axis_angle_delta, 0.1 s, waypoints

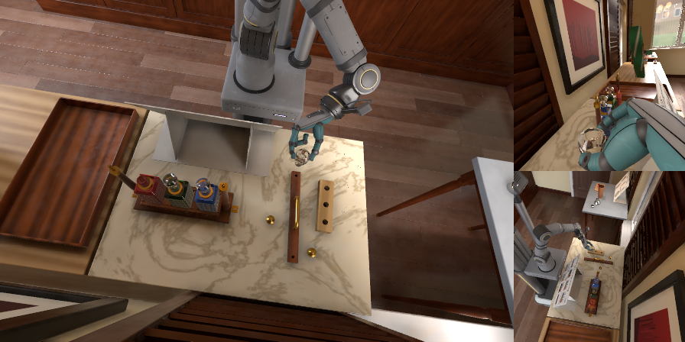R 426 159 289, 76 4 -65, 5 -100 0, 19, tips 13 17 104, 12 60 105, 5 37 53. Base. Camera 706 44 802, -39 2 -92, -13 99 8

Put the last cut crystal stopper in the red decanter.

position: 2.1 -7.8 0.0; rotation: 0.03 0.00 -1.00 18.9; gripper: 0.4; thumb: 0.1 1.7 -0.4; index: 0.2 -1.6 -0.4; middle: 0.0 0.0 0.0
base: 0.1 0.0 0.0
